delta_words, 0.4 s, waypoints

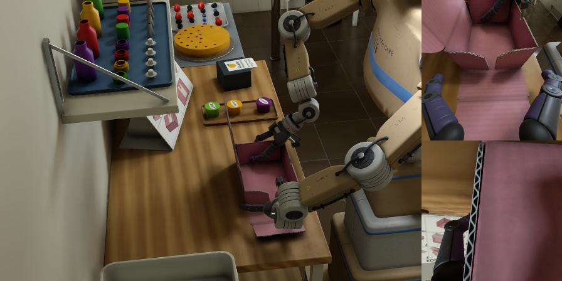R 68 1209 1574, -76 64 -8, 11 0 -99, 20, tips 0 -19 146, 0 17 147. L 116 1195 1322, -8 55 83, 99 0 10, 126, tips 0 95 133, 0 -94 134. Base. Camera 1237, -3 59 81, 100 6 0

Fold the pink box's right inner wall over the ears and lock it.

R right 0 close 3t500501500i500499500 L up 6 away 11 tipnear 1t500500500i500500500 B500500500
